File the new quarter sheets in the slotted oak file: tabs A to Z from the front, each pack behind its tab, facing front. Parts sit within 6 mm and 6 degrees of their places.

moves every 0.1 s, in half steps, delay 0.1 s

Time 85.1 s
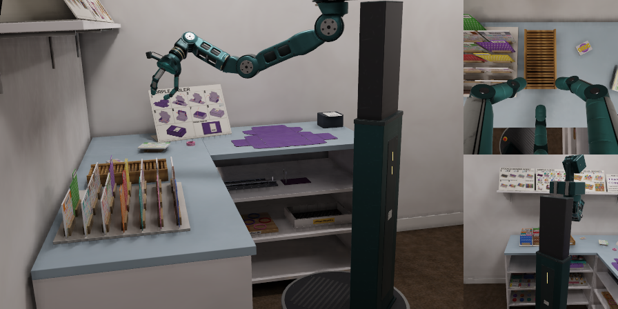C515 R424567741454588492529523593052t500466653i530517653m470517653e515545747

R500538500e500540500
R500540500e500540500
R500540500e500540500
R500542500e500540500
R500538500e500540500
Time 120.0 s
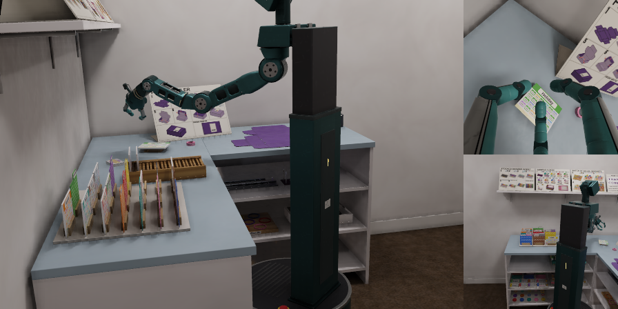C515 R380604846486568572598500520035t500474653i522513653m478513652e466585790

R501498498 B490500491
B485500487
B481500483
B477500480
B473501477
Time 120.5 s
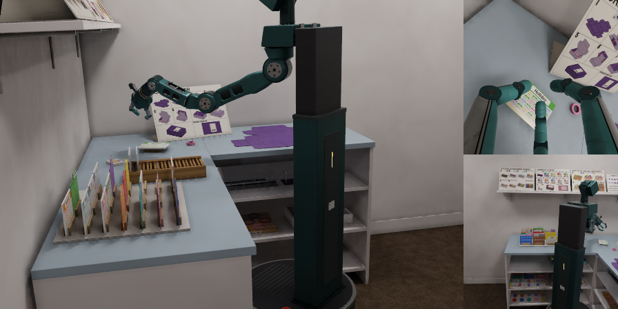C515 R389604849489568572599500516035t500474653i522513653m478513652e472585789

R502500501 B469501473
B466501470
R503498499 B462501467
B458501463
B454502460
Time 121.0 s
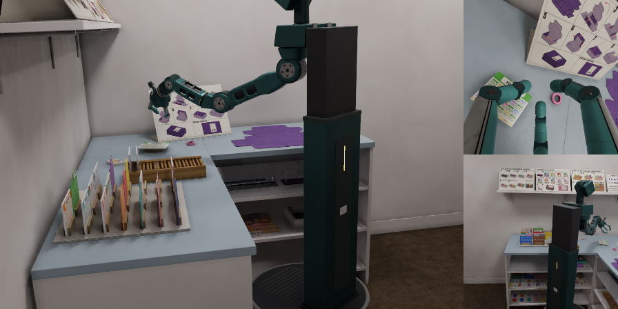C515 R413604855496568573600500505035t500474653i522513653m478513652e490585786

B451502457
B448502455
R501498498 B446502453
B443503449
B439503446
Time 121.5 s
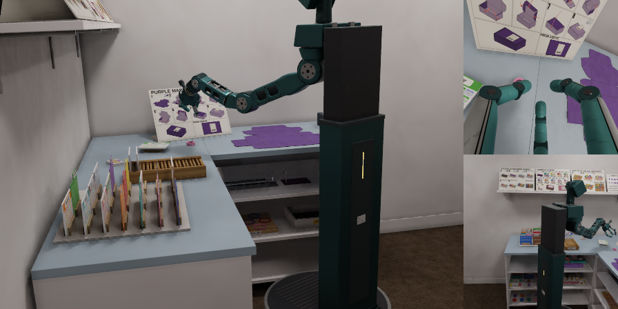C515 R452604859508568572599500489035t500474653i522513653m478513652e516585778

B436503445
B435504444
R501498498 B433504441
B432504441
B430504440
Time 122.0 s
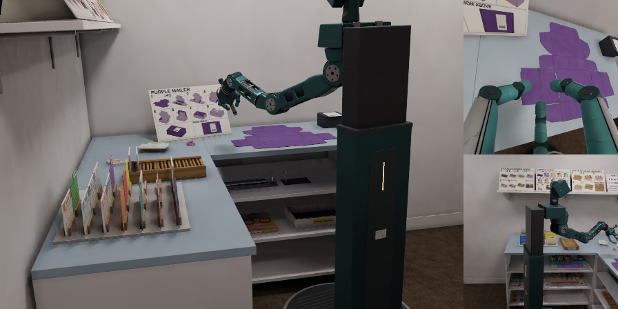C515 R502604854524568569595500467035t500474653i522513653m478513652e547585762

R500500500501502498500 B428504438
B427505437
B426505435
B425505436
B425505436
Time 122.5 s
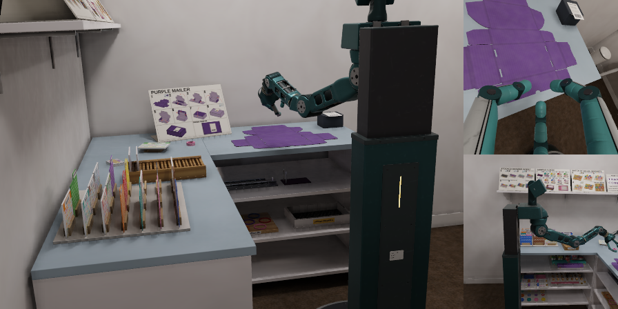C515 R556604837541568561583500445035t500474653i522513653m478513652e577584736

B425505435
B425505436
B426505436
B426505436
B427505437
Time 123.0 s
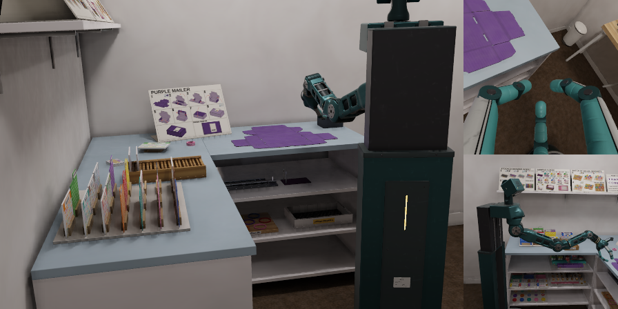C515 R605604805555568549567500426035t500474653i522513653m478513652e601585702

B428505438
B428505439
B430505441
B432504443
R497500501 B434504445
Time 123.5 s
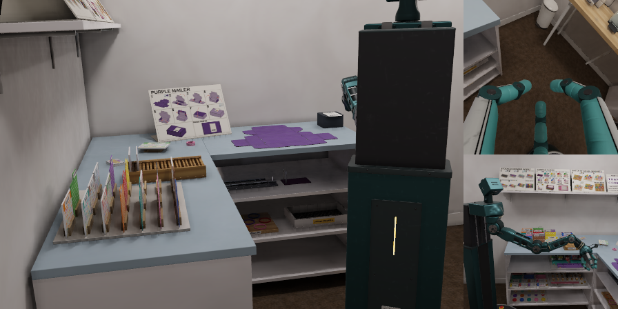C515 R644604763565568534547500412035t500474653i522513653m478513652e615585665

B436504446
B439504448
B441503452
B444503455
B447503457
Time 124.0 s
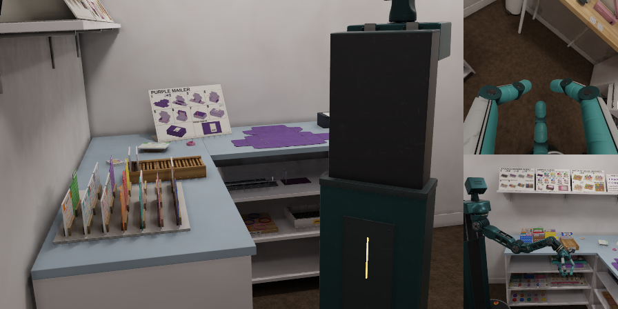C515 R669604720571568520527500404035t500474653i522513653m478513652e620585630

B450502460
B453502464
B456502465
R499500502 B460501468
B464501473
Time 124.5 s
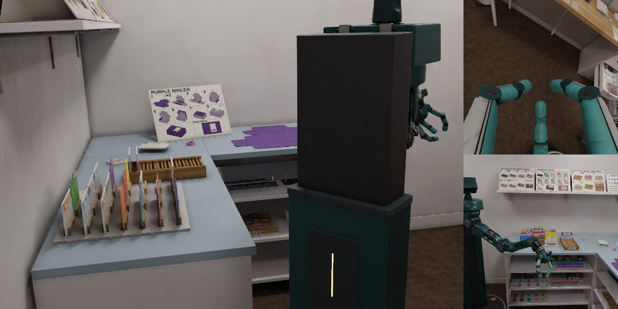C515 R682604683573568507511500401035t500474653i522513653m478513652e618585603

B468501475
B471501478
B475500483
R499502502500498500500 B479500486
B483500488
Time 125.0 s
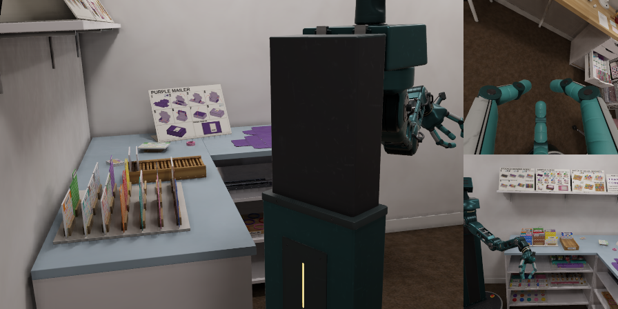C515 R686604659573568500500500400035t500474653i522513653m478513652e614584586

R499502502 B488500490
B492500493
hold
B499500498
B500500503
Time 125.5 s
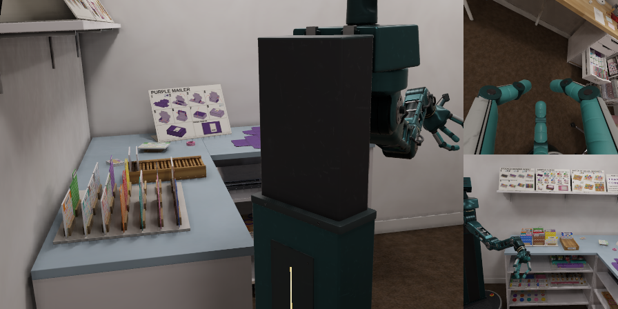C515 R685604652573568499498500400035t500474653i522513653m478513652e612585581

B500500510
B500500518
B500500525
R499500502 B500500531
R498500504 B500500537
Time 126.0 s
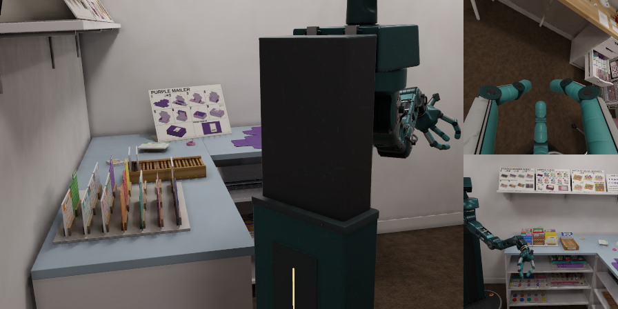C515 R677604658573568502503500400035t500474653i522513653m478513652e608585583

B500500542
B500500548
R498500499 B500500553
B500500558
B500500561
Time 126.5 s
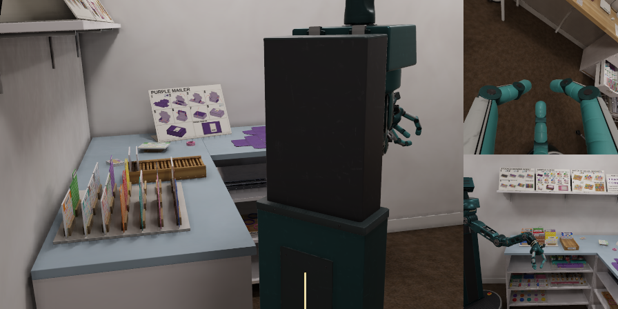C515 R649604677572568514520500402035t500474653i522513653m478513652e593585591

B499500566
B499500570
R498498499 B500500574
B500500576
R499500502 B500500579
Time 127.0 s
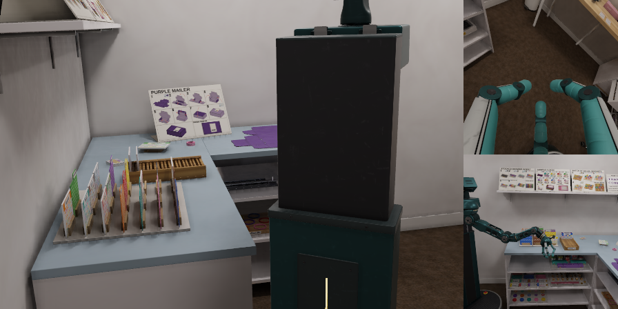C515 R601604694566568532544500410035t500474653i522513653m478513652e569585596

B499500581
B499500583
B500500584
B500500586
R500500500 B499500585
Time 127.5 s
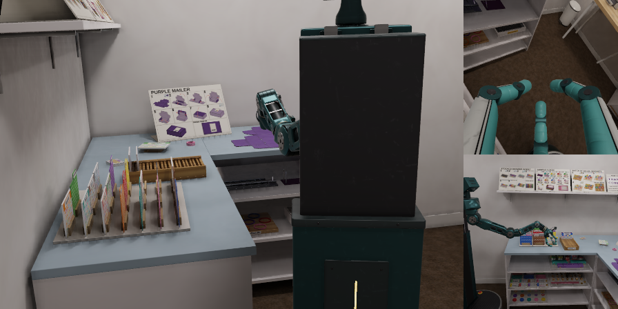C515 R540604697553568551569500428035t500474653i522513653m478513652e539584595

B499500585
B500500584
B500500584
B500500582
B500500579
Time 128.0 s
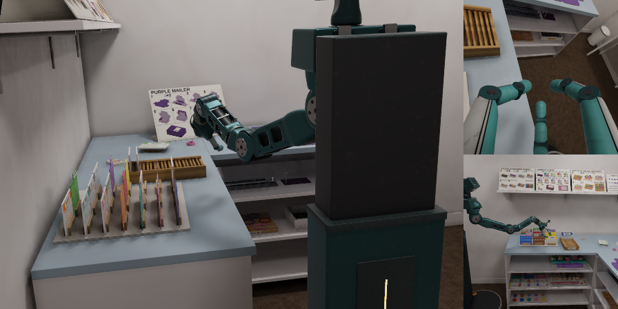C515 R478604681534568565589500454035t500474653i522513653m478513652e510585584

B500500577
B499500574
B499500571
B500500567
B500500563
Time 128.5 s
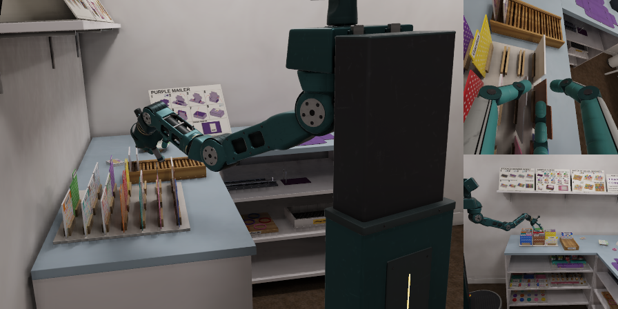C515 R430604651514568572598499481035t500474653i522513653m478513652e488585566

B500500558
R502500501 B500500554
R502500501 B500500549
B499500543
B499500537
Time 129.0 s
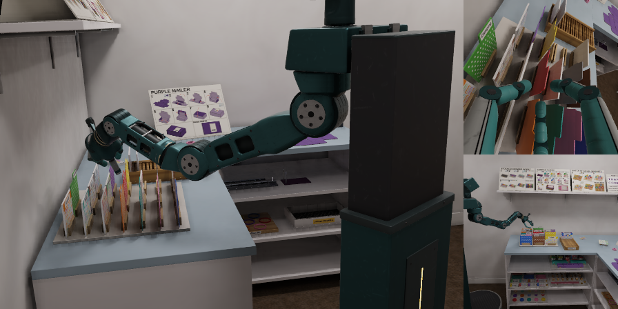C515 R400604620498568573600499503035t500474653i522513653m478513652e475585550

R502498501 B500501532
B500500526
R501502503 B500500520
B500500514
R503500504 B500500508
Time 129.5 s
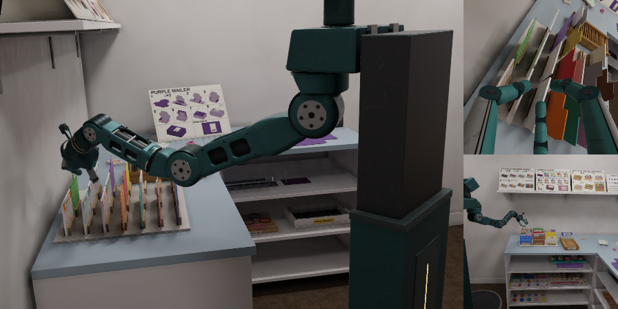C515 R388604601490568573599499514035t500474653i522513653m478513652e470585540

hold
hold
hold
R501510489t500505500i495497500m504498500
R500524482
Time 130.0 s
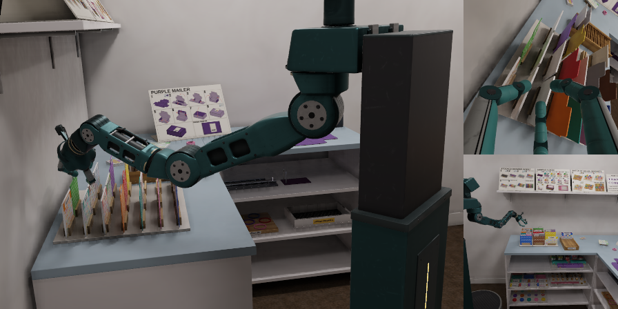C515 R387604599489568572599500515035t500474653i522513653m478513652e470585539

R500550487t500505500m504498500
R500570496t500505500i495497500m504498500
R500576500t500505500i495497500m504498500
R497562501t500505500i495497500m504498500
R498544499t500505500i495497500m504497500
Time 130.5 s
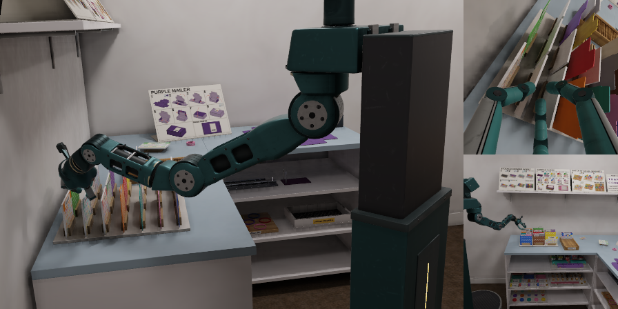C515 R387618597489568572599499515020t500482653i515509653m483510652e472591537

R498526499t500505500i495497500m504497500
R498514499t500506500i495497500m504497500
R498506499t500501500i499499500m505497500
Rm505497500
R500504500t500504498i496498498m501499499
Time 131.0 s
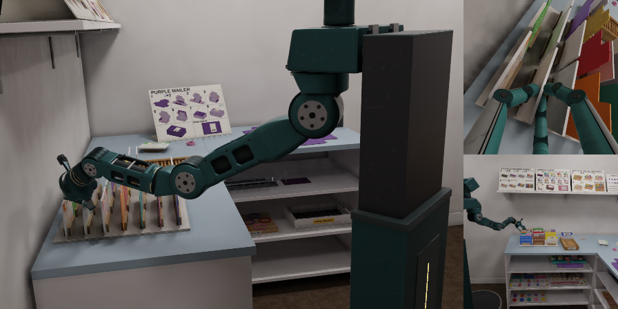C515 R386625596489568573599500515009t500487654i511506654m489507653e473591537

Rt500515493i484491490m512493492
Rt500524486i473484480m522487482
Rt500530480i468481472m529483474
Ri471483475m526485478
Rt500529481i472483476m525485479
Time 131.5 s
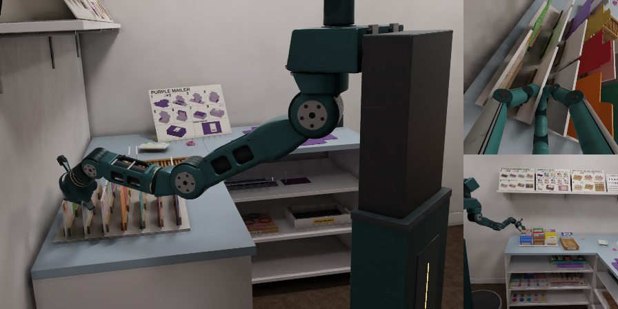C515 R386626596489568572599500515000t500488653i506503651m494503650e473591537

R500496500i473483476m524485479
R500482500i473483476m524485480
R500460500i473482476m524485480
R500434500i473482476m524485480
R500414500i473482476m524484480
R502404501500500500500i474482476m523484480
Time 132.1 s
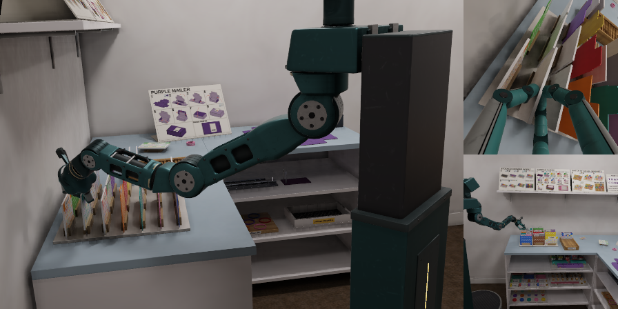C515 R386618596489568572599500516000t500488653i506503651m494503650e472590537

R503402504t500530480i474482476m523484480
R504406509i474481476m523484480
R510412519500500500500i474481476m523484480
R524438544500498500500i474481477m523483480
R537468567i475481477m522483480
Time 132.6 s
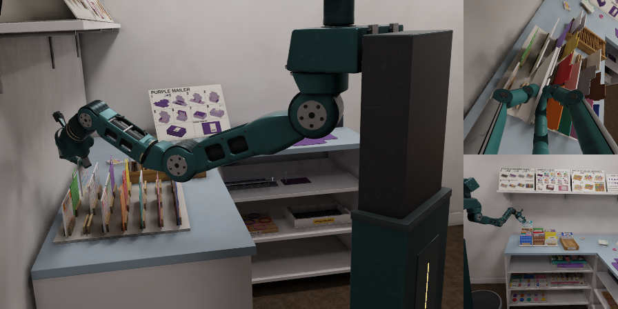C515 R387592598488568572599500516000t500488653i506503651m494503650e468580540

R539496568500498500500i475480477m522483480
R531508553i475480477m522483481
R516508526i475480477m522483481
Ri475480477m522483481
R499500497i475480477m521483481
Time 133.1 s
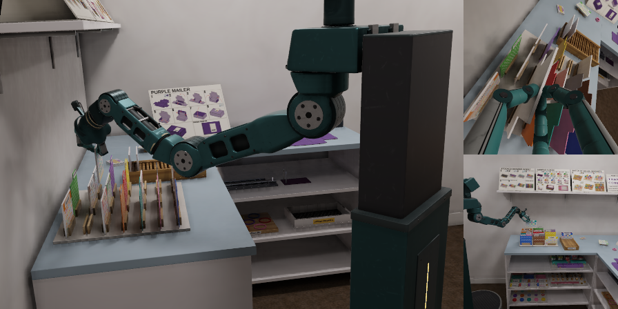C515 R395590613487568572598500518000t500488653i506503651m494503650e472581548

Rt500530479i476480477m521483481
R502500501i476480477m521483481
Ri476480477m521483481 B500500498
Rt500531479i476480477m521482481 B500500493
Ri476479477m520482481 B500500486
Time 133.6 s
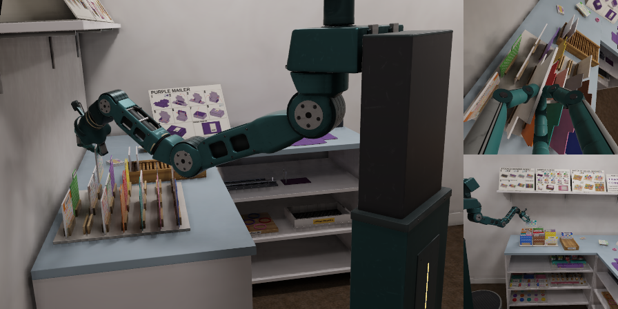C515 R395590613487568572598500517000t500488653i506503651m494503650e472581548

Ri476479478m520482482 B500500479
R503500504i477479478m520482482 B500500474
Ri477479478m520482482 B500500469
Ri477479477m520482482 B500500464
Ri477479478m519482483 B500500459
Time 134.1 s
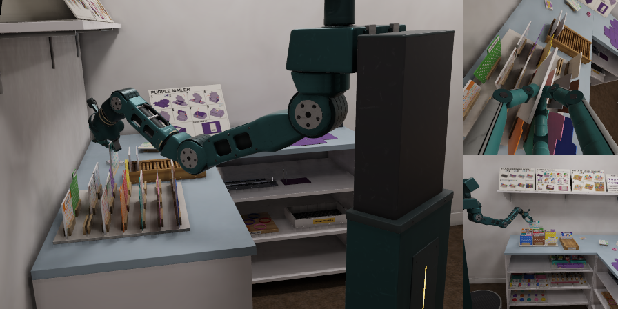C515 R405590626493568573600500509000t500488653i506503651m494503650e477582555

Ri477479478m519482483 B500500454
R502498501t500531478i477479478m519482483 B500500449
Ri478479478m519482483 B500500445
Ri478479478m518482483 B500500440
R502500501i478479478m518482483 B500500436
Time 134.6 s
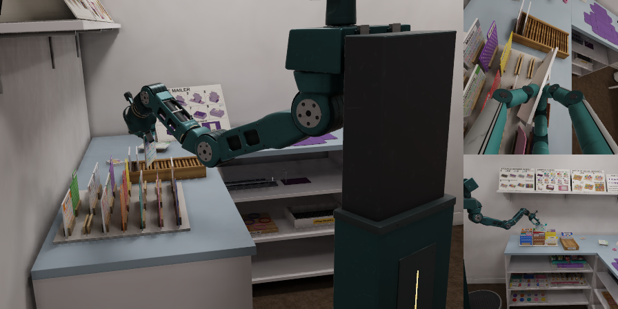C515 R431590652507568573600500491000t500488653i506503651m494503650e488581569

Ri478479479m518482484 B500500432
Ri478478479m518482484 B500500430
Ri478478479m518482484 B500500426
Rt500532478i479478479m517482484 B500500424
Ri479478479m517482484 B500500421
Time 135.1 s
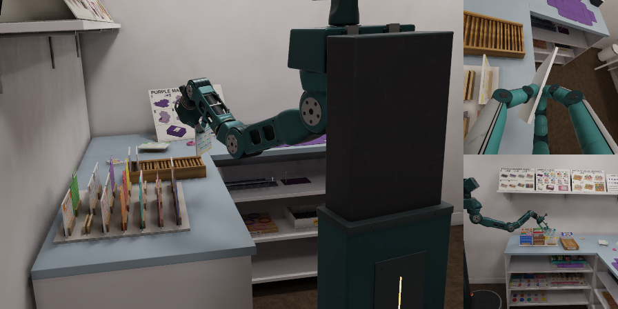C515 R474590680525568569594500466000t500488653i506503651m494503650e508582585

Ri479478479m517482484 B500500419
Rt500532477i479478479m517482484 B500500417
Ri479478479m517482484 B500500416
Ri479478479m516482484 B500500414
Ri480478480m516482485 B501500414
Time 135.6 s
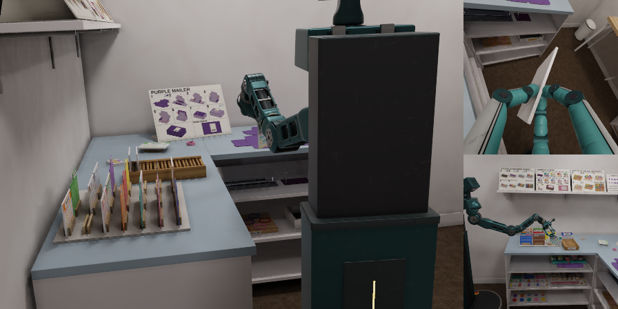C515 R533590697545568558579500439000t500488653i506503651m494503650e537582596

Ri480478480m516482485 B501500413
R502498501i480478480m516481485 B500500414
Ri480478480m515481485 B500500415
Ri480477480m515481486 B500500416
Ri480477480m515481486 B500500417
